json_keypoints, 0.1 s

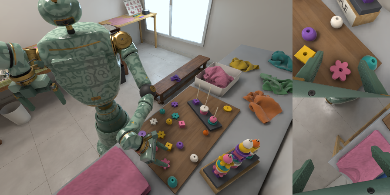R 398 -106 369, 0 0 -100, 0 100 0, 110. L 596 317 84, 24 69 -68, 94 -33 0, 67. Base. Camera 867 227 733, -72 10 -68, 22 97 -9
{"right": {"points": [398.4, -106.3, 489.5, 398.0, -171.5, 369.6, 398.0, -41.5, 369.4]}, "left": {"points": [566.3, 233.6, 165.6, 636.8, 302.6, 84.5, 554.5, 331.3, 84.2]}, "base": [0.0, 0.0, 0.000]}

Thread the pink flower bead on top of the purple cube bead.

{"right": {"points": [398.3, -106.1, 489.5, 398.0, -171.3, 369.5, 397.9, -41.3, 369.4]}, "left": {"points": [571.1, 221.2, 163.2, 642.7, 290.1, 83.0, 560.7, 319.5, 82.4]}, "base": [0.0, 0.1, 0.000]}
